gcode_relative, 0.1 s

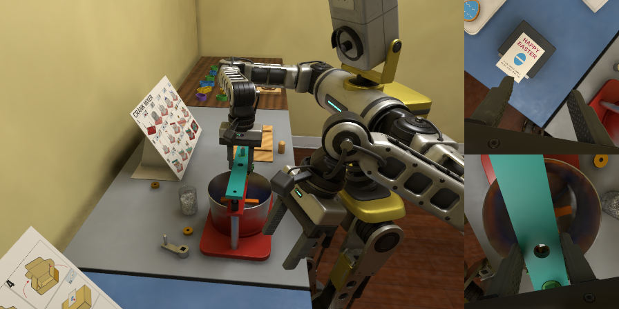R 377 3 210, 1 1 -100, 94 -35 0, 42. L 407 389 302, 38 -1 -93, 16 -99 7, 64. Base. Camera 567 745 705, -19 -84 -52, -98 22 0

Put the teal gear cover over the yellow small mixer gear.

T1 G91 G1 X0.9 Y-0.2 Z-4.0 A0.0 B0.0 C0.0 S31.1
